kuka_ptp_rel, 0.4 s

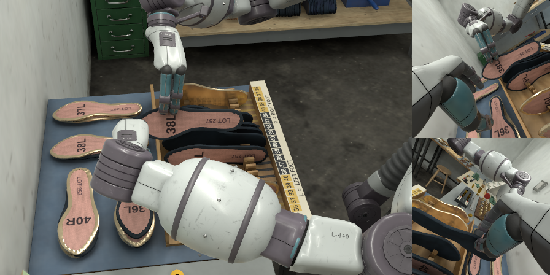R joints 69 31 -41 107 84 -72 -37, 658 26 187, 10 27 -96, 0 96 28, 2, tips 21 45 153, 29 68 155, 6 68 154. L joints 77 47 -48 85 117 -74 -65, 738 189 170, 0 -36 -93, -1 93 -36, 66, tips 22 -15 153, 30 -101 155, 5 -102 154. Torso joints 477. Base. Camera 712 1062 993, -10 -75 -66, -99 12 1

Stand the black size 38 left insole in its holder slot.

R: PTP_REL {A1 5.32, A2 -3.56, A3 -8.82, A4 7.26, A5 -11.68, A6 -7.59, A7 13.24}
R: GRIP(0.2)
L: PTP_REL {A1 0.08, A2 0.08, A3 0.03, A4 -0.20, A5 -0.13, A6 -0.46, A7 -0.18}
